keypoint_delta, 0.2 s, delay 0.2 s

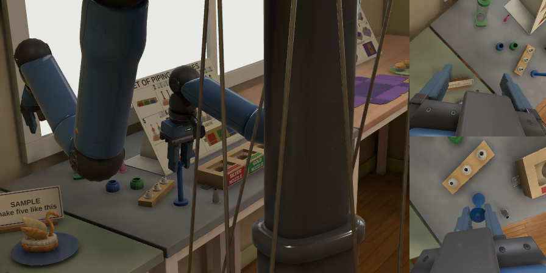R -83 586 1493, -11 99 13, 78 0 63, 27. L -373 463 1454, 1 86 50, 100 0 -2, 94. Base. Camera 1554, -1 33 95, 100 3 0

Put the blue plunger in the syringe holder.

R509467512522500518480500482 L467498534457518466537519456
